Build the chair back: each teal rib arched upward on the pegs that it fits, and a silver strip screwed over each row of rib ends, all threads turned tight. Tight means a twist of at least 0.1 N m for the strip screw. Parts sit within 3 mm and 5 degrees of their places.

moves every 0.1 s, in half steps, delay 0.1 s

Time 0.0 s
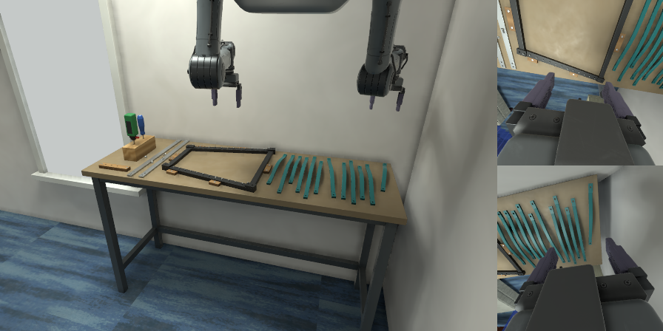C525 R639586573500600500596500474094e594542495 L473584574500600500596500473094e466535484

hold
R500504500 L500504500
R500512500e500512500 L500512500e500512500
R500522500e500526500 L500522500e500526500
R500532500e500536500 L500532500e500536500
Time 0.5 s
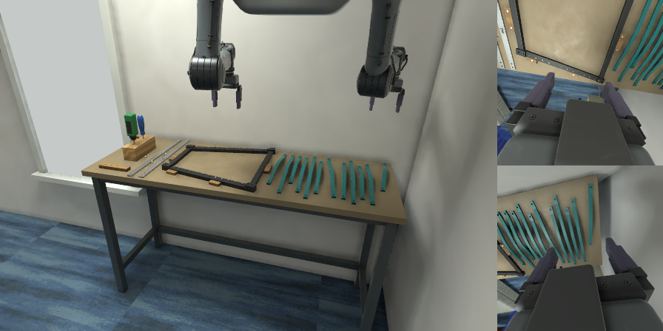C525 R639588573500600500596500473094e594543495 L473586574500600500596500473094e466536484

R500542500e500540500 L500542500e500540500
R500552500e499542499 L500550500e500542500
R500552500e499542499 L500552500e501540499
R500544500e499540499 L500546500e500540500
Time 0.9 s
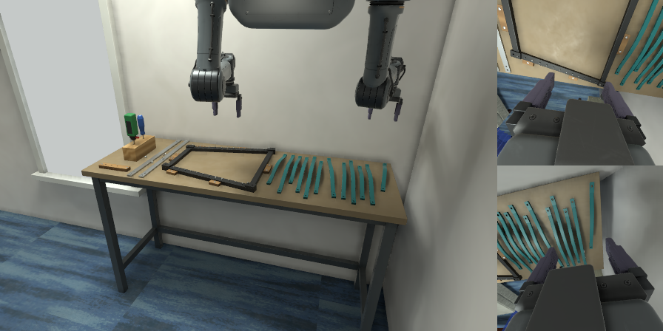C525 R639598573500600500596500473094e594551495 L473596574500600500596500473094e467545484

R500540500e500540500 L500540500e500540500
R500536500e500540500 L500536500e500540500
R500538500e500540500 L500538500e500540500
R500540500e500540500 L500540500e500540500
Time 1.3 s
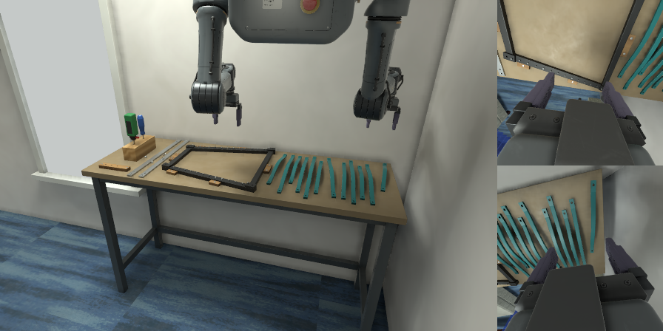C525 R639607573500600500596500473094e593560495 L473605574500600500596500473094e467554484

R500542500e500540500 L500542500e500540500
R500538500e500540500 L500538500e500540500
R500536500e500540500 L500536500e500540500
R500540500e500540500 L500540500e500540500
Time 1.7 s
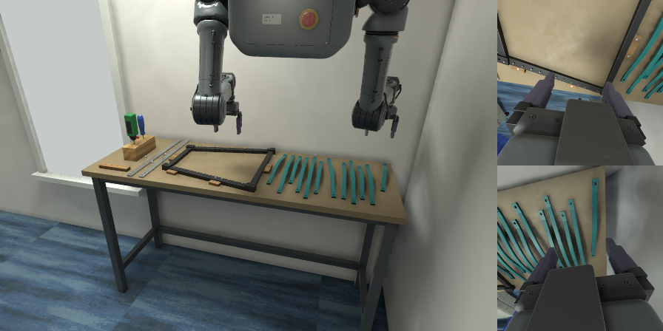C525 R639616573500600500596500473094e593569495 L473614574500600500596500473094e467563484

R500540500e500540500 L500540500e500540500
R500538500e500540500 L500538500e500540500
R500538500e500540500 L500538500e500540500
R500540500e500540500 L500540500e500540500
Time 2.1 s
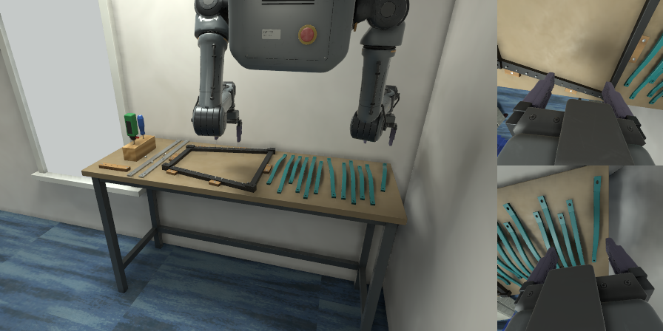C525 R639625573500600500596500473094e593578495 L473623574500600500596500473094e467572484

R500536500e500540500 L500538500e500540500
R500528500e501540501 L500528500e499540501
R500516500e501526501 L500516500e499528501
R500506500
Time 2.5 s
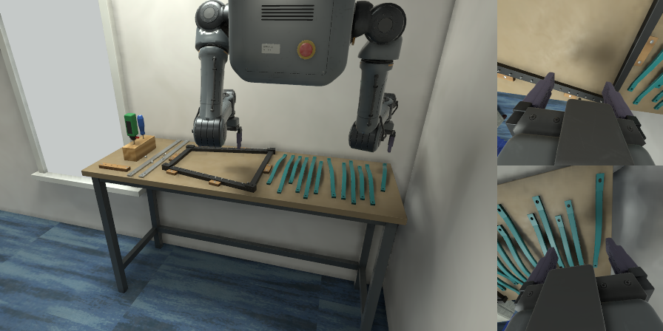C525 R639632573500600500596500473094e594587495 L473630574500600500596500473094e467581484

hold
hold
hold
R509512480500504500460
R517522460500508500460
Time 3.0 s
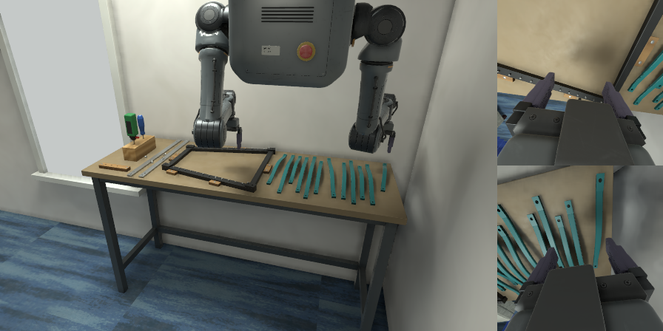C525 R639633573500600500596500473094e594588495 L473630574500600500596500473094e466582484

R523530446500512500460
R526532443500514500500
R524528448500512500500
R520522458500508500460
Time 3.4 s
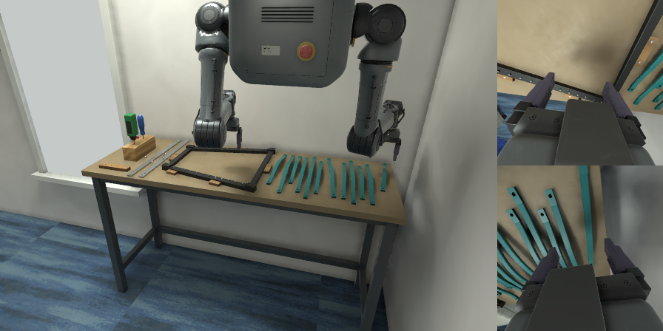C525 R643639562500600500594500465082e590589488 L473630574500600500596500473094e466582484

R511514477500504500460
R503504494500502500469
hold
R500500500
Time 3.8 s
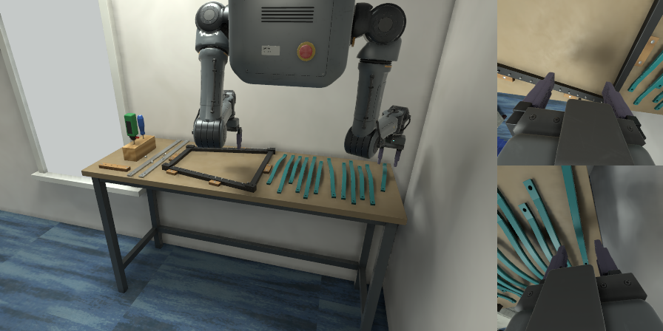C525 R646642556499600500592501461052e588589486 L473630574500600500596500473094e466582484

hold
hold
hold
R506518514
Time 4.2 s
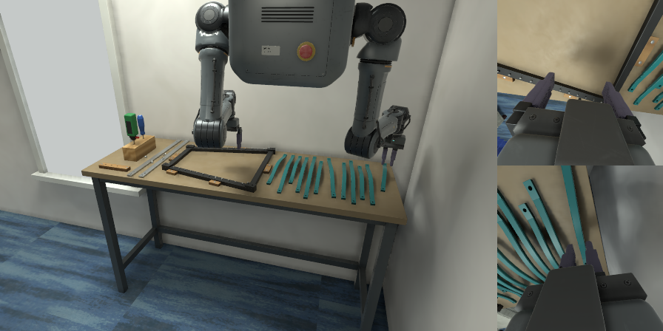C525 R646642556500600500592501461023e589589486 L473630574500600500596500473094e466582484

R511538528
R513548533
R510552527
R504548516
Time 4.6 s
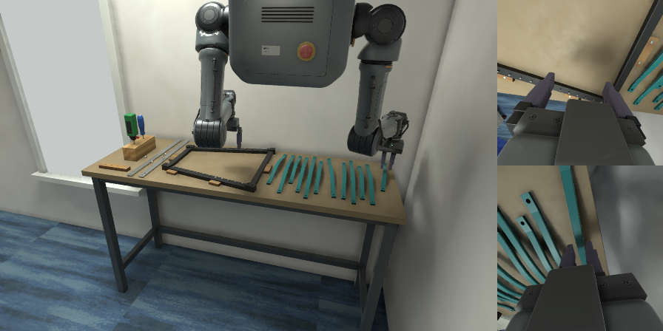C525 R648650562499600500592501461023e592589490 L473630574500600500596500473094e466582484

R501536504
R500520500
hold
R500500500
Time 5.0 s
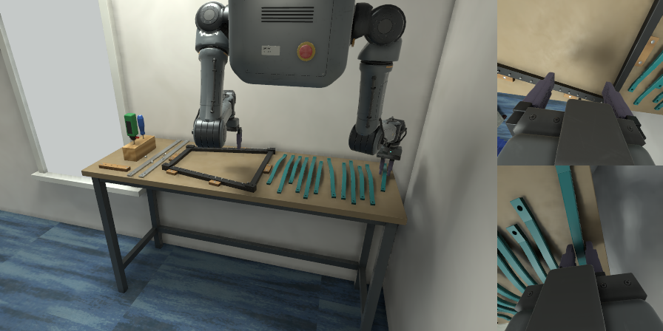C525 R649657563499600500592501461023e594589492 L473630574500600500596500473094e466582484

R499500499500500500477
hold
hold
hold
hold
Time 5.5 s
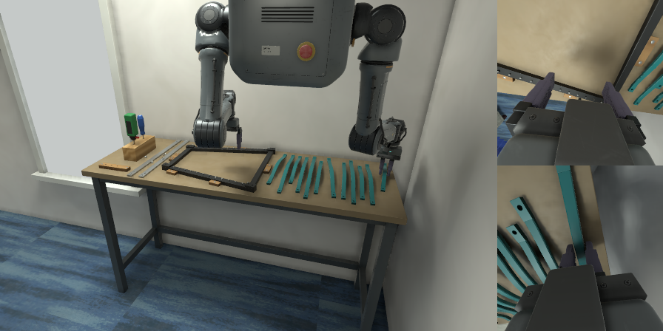C525 R648657563499600500592501461023e593589492 L473630574500600500596500473094e466582484

hold
hold
hold
R500470500
R501440501
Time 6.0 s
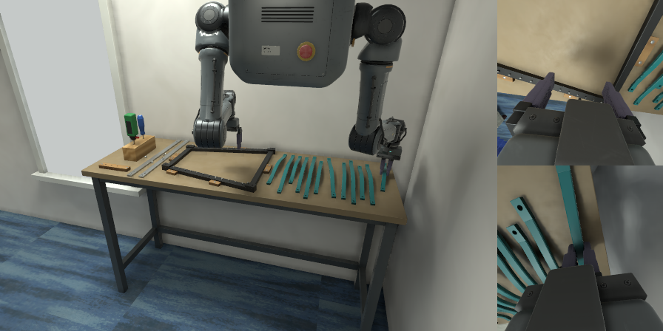C525 R648656563499600500592501461017e593589492 L473630574500600500596500473094e466582484

R501432501
R500438500
R499462499
hold
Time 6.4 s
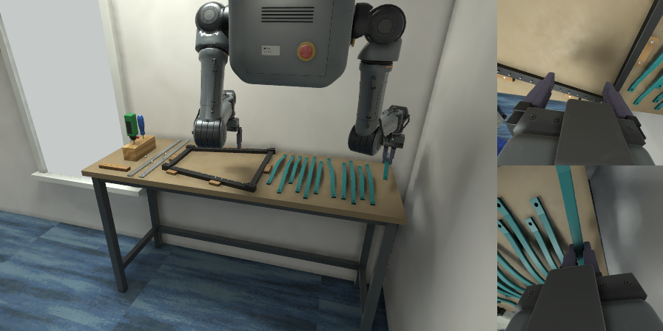C525 R648642563500600500592500461017e593589491 L473630574500600500596500473094e466582484

hold
R501500501
hold
hold
B498503502
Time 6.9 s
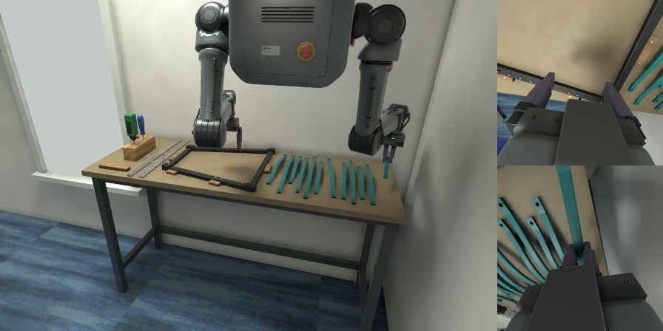C525 R648642563499600500592501461017e593589491 L473630574500600500596500473094e466582484

B494511508
B488523515
B481534523
B475543529
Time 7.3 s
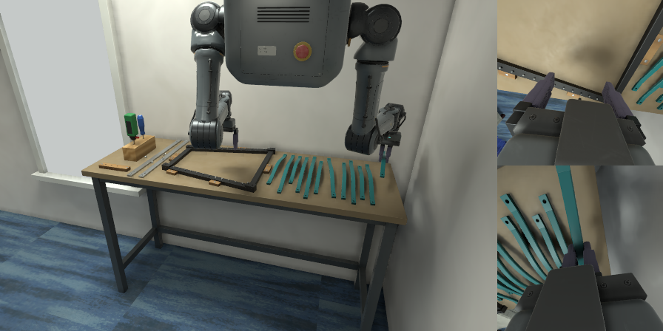C525 R642641565500600500593500463017e587589492 L467631572500600500597500476094e461582481

B472549533
B470552535
B470551535
B472548533
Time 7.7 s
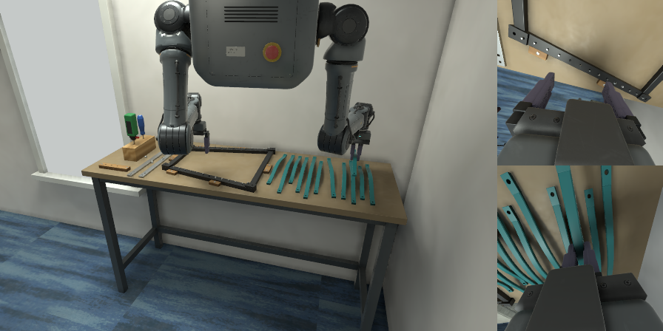C525 R610642569499600500596501473017e564589491 L435630559500600500599500485094e439582468

B476543529
B481534524
B486524517
B492513509
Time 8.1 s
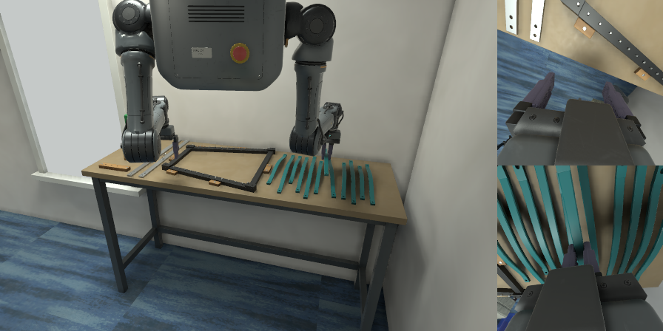C525 R580642570499600500598501482017e542589489 L407630544500600500600500495094e420582454

B498506506
B499512514
B496525529
B492539544
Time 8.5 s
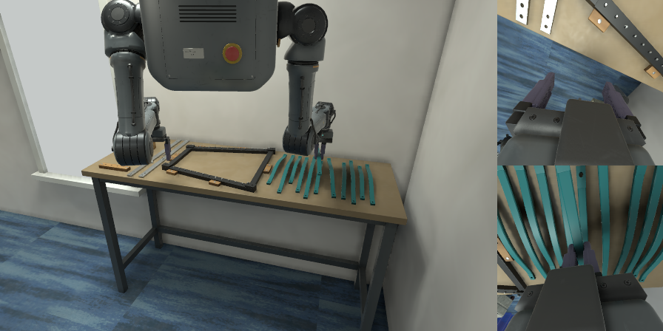C525 R574641572500600500599500485017e536589489 L401631540501600500600499498094e416582451

B489549555
B488556563
B487559567
B487558566
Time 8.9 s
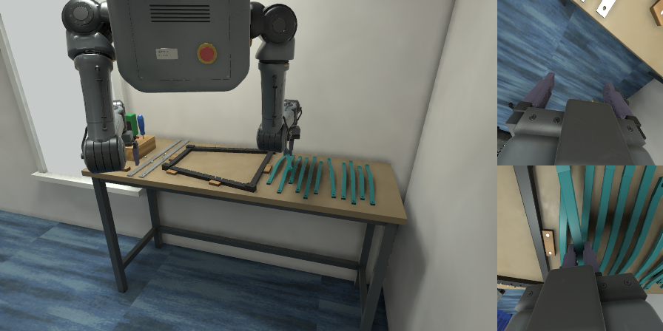C525 R535642582500600500600500502017e513589495 L370630523500600500599500514094e400582437

B488554562
B490547554
B492537543
B495525529
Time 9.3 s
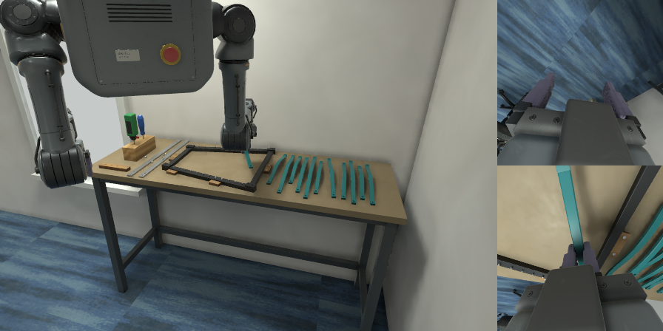C525 R488642586500600500598500521017e484589496 L337630496500600500594500533094e384582418

B497512514
hold
hold
hold
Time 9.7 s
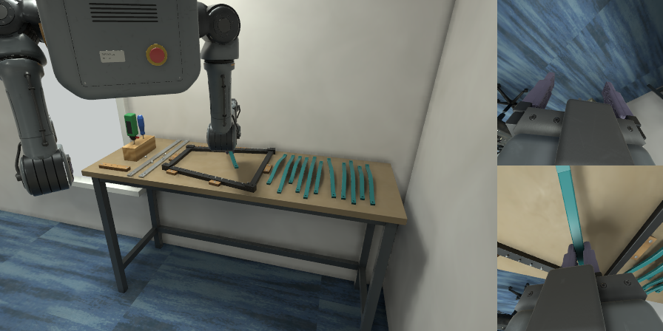C525 R475642586500600500597500526017e475589495 L330630487500600500592500538094e380582412

hold
hold
hold
R472500514500506500500
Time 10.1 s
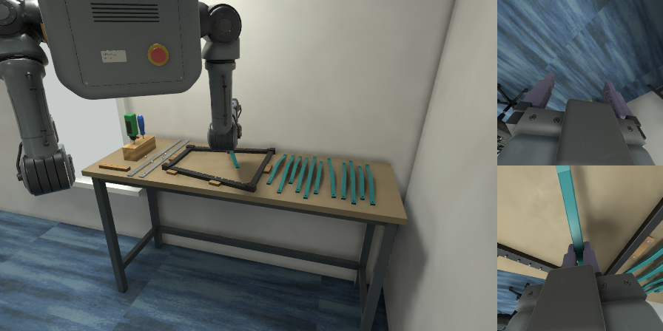C525 R476642586499600500597501526017e476589495 L330630487500600500592500538094e380582412

R439500527500514500500
R421498531500518500500
R415498528500522500500
R411498524500526500500
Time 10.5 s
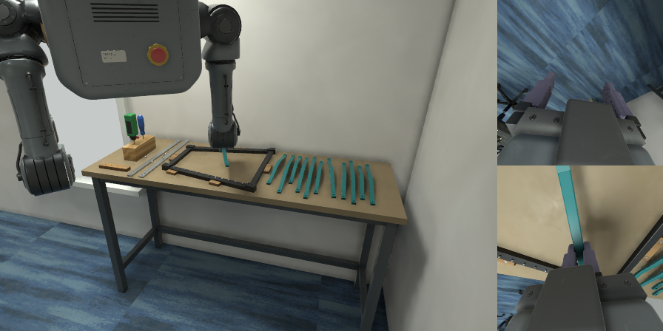C525 R464642591500600500599500517017e474588501 L330630487500600500592500538094e380582412

R408498521500526500500
R405500518501526501500
R405500515501528501500
R405500513500526500500
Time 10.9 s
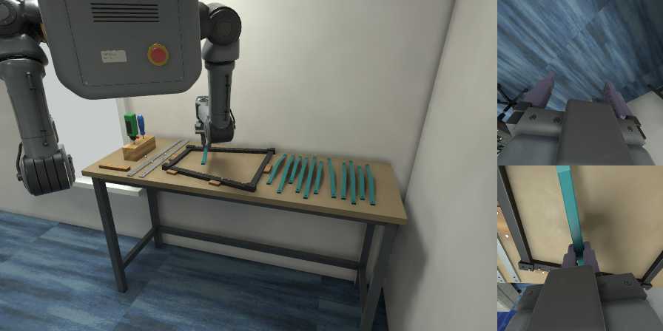C525 R444642596500600500600500497017e470586509 L330630487500600500592500538094e380582412

R407498511500524500500
R414498510500520500500
R426498506500516500500
R455500503501510501500
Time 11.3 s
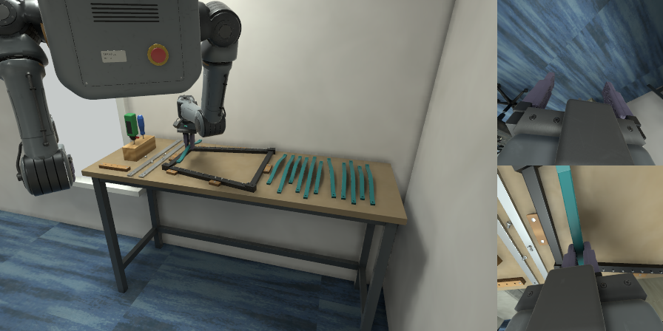C525 R423642598500600500598500478017e461583517 L330630487500600500592500538094e380582412

R479500501501504501500
R494500500
hold
hold
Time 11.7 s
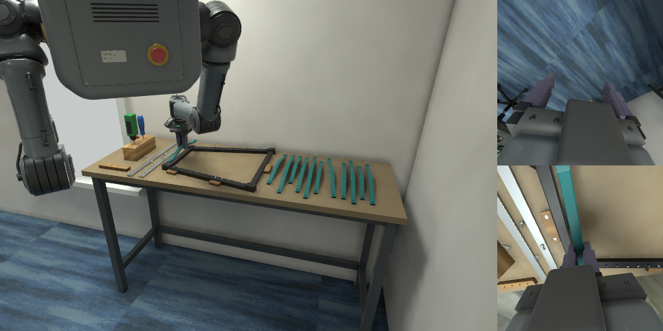C525 R417642599500600500596500473017e458581519 L330630487500600500592500538094e380582412

hold
hold
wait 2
R507518521
R511536540
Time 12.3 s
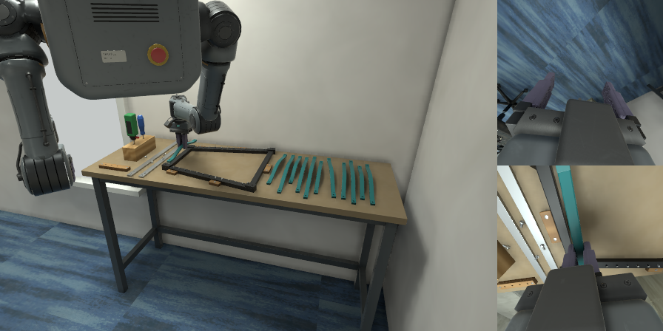C525 R417642599500600500596500474017e458581519 L330630487500600500592500538094e380582412

R507540535
R504536521
R501530507
R501522501
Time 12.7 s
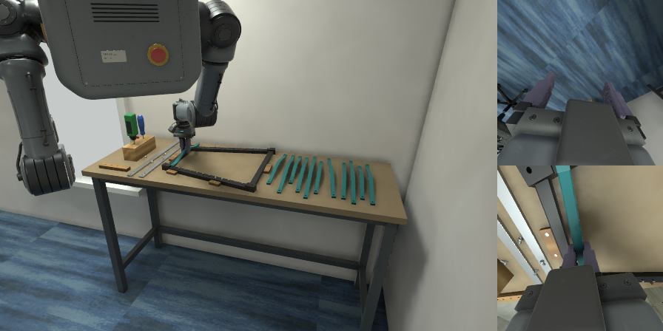C525 R419651606500600500596500474017e454578525 L330630487500600500592500538094e380582412

R501512501
hold
hold
R501504499500500500510
R501504499500500500507
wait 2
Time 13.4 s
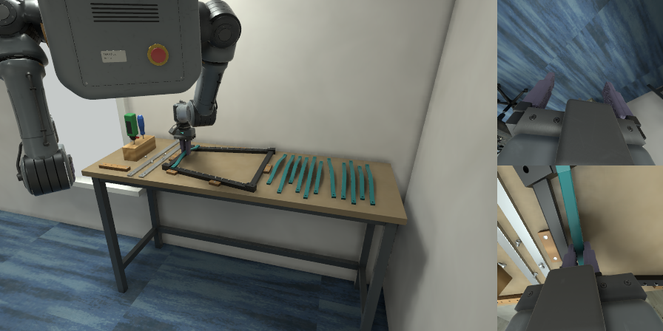C525 R419652606500600500596501474017e454577525 L330630487500600500592500538094e380582412

hold
hold
hold
hold
R503464500
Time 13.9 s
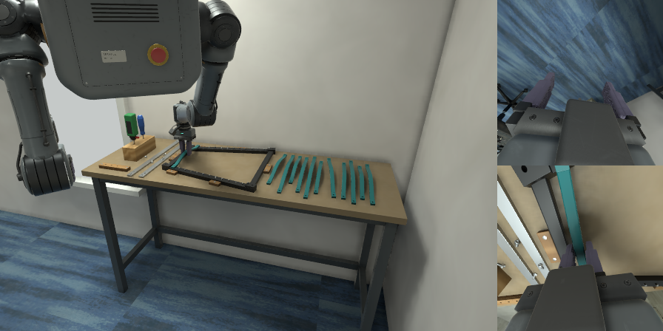C525 R419653606500600500596500474024e454577525 L330630487500600500592500538094e380582412

R513434499
R547446496
R581472490
R599488486
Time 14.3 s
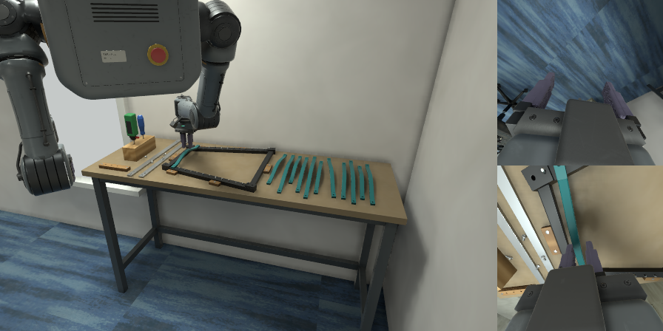C525 R423643606499600501596501474024e458580523 L330630488500600500592500538094e380582412

R603496487
R602500489
R603502487
R603502487
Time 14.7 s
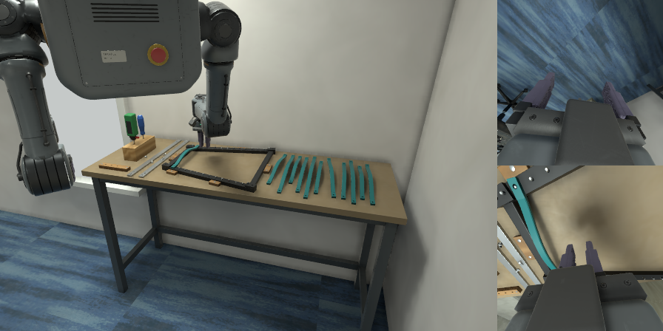C525 R446641603499600500596501474024e468584515 L330630487500600500592500538094e380582412

R602500489
R602500489
R602500486
R600502482
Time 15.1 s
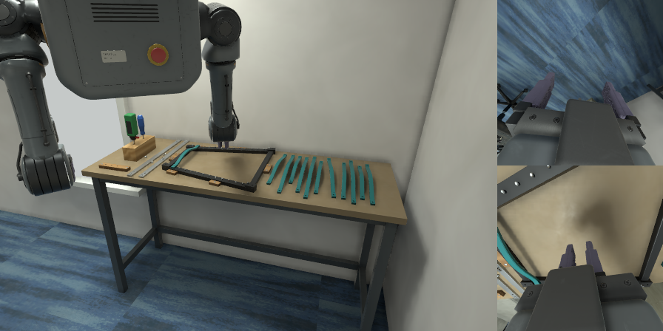C525 R469641600499600500596501474024e475586510 L330630487500600500592500538094e380582412

R600500479
R599500475
R598500470
R596502466
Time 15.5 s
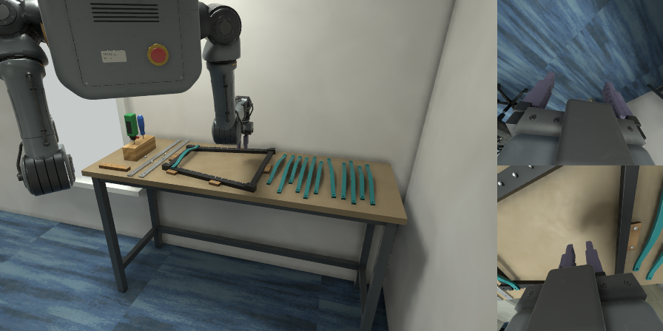C525 R491641595499600500596501474024e478587505 L330630487500600500592500538094e380582412

R595500462
R595500459
R592500456500502497500
R591500455
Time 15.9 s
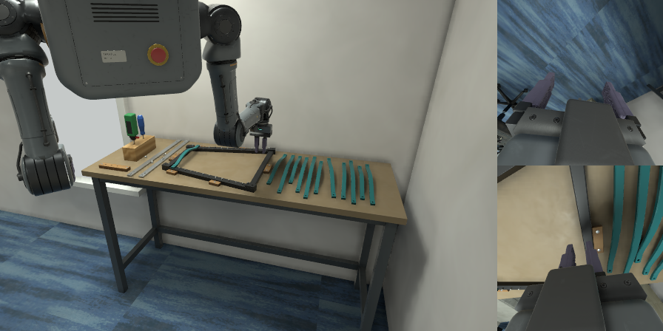C525 R513641586499600500596501474024e481588502 L330630487500600500592500538094e380582412

R591500452
R589500448
R588500446
R586500445
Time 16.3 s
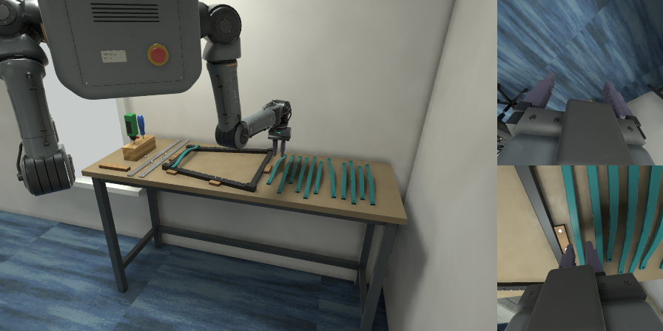C525 R533641575500600500596500473024e483588499 L330630487500600500592500538094e380582412

R585500444
R584500442
R584500439
R584500439
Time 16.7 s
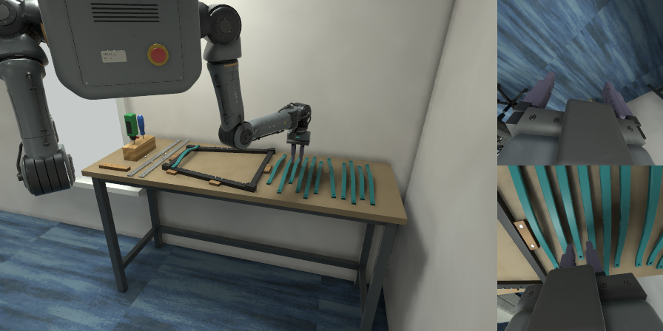C525 R552641562500600500596500473024e487588499 L330630487500600500592500538094e380582412

R582500438
R581498437
R578500434
R578500434
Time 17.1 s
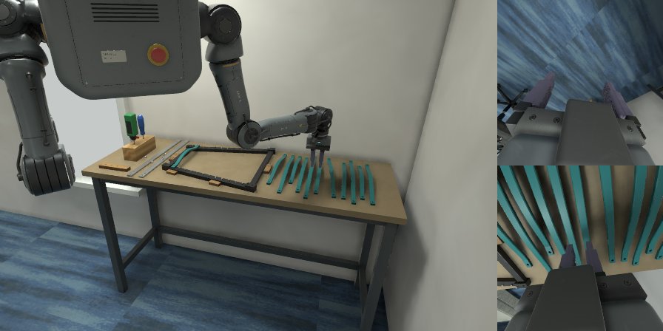C525 R571641548500600501596500473024e494586500 L330630487500600500592500538094e380582412

R576500435
R568500441
R555498451
R531500472
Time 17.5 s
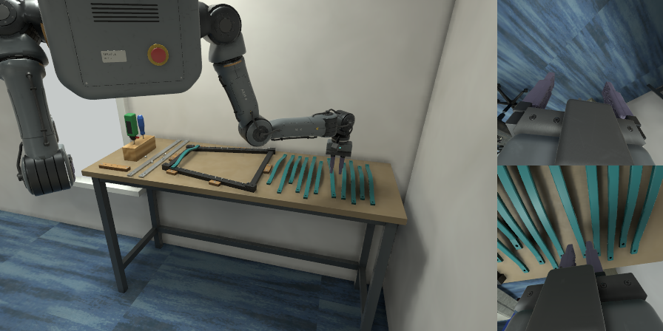C525 R587642534500600501596500473024e503584499 L330630487500600500592500538094e380582412

R509500492
hold
hold
B499499500
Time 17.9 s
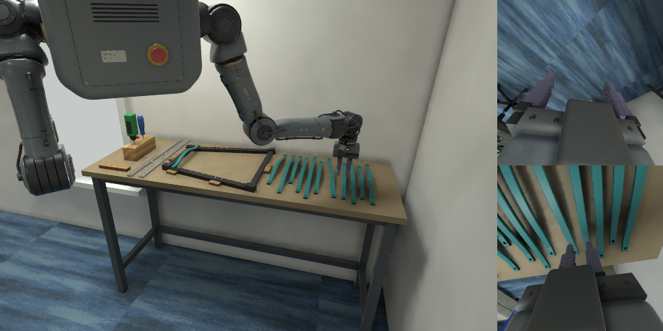C525 R591641530500600500596500473024e506583499 L330630487500600500592500538094e380582412

B494492500
B486481500
B477469501
B471462501
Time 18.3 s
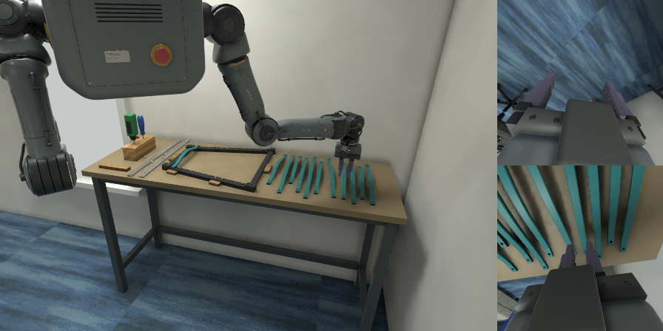C525 R594642529500600500596500473024e510583498 L334630486500600500592500538094e385582411

B469460501
B473464501
B480474501
B490487500
